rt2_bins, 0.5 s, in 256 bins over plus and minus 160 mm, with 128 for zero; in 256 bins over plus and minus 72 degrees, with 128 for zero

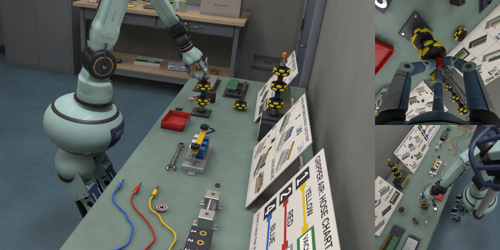R 365 272 182, 51 17 -84, 81 25 54, 19, tips 0 -12 144, 19 13 149, -14 11 147. Base. Camera 635 -1489 755, -16 89 -42, 97 21 8

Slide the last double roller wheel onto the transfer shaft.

0 98 118 177 128 128 128 192 128 120 130 132 130 127 122 131 128 128 128 128
